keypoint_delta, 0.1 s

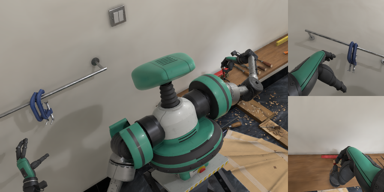R 400 1162 1500, -49 86 -10, -22 -2 98, 0, tips 18 35 106, 19 54 108, 7 44 65, -10 42 58, -22 41 52. L -576 1005 828, 20 5 98, 65 74 -18, 96, tips 15 12 123, 21 -106 124, 4 -106 125, -13 -107 122, -28 -104 102. Camera 1888, -6 66 75, 100 9 0

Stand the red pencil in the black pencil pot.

R502501503496498500497498500t500504498i501496498m500500500r500500500l501500499 L500500500
